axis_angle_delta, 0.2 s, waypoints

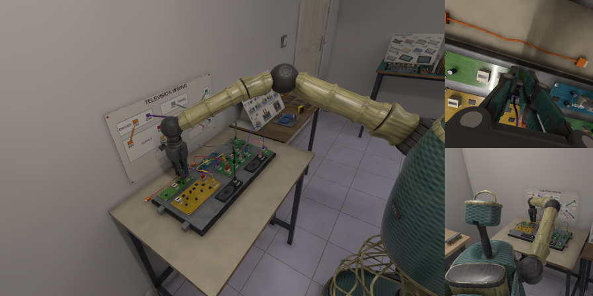R 964 -183 72, -1 0 -100, -44 -90 1, 13. Base. Camera 584 549 718, 20 -81 -55, -98 -20 -7

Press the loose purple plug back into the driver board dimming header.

position: -0.1 0.0 0.6; gripper: 0.4
base: 0.0 0.0 0.0
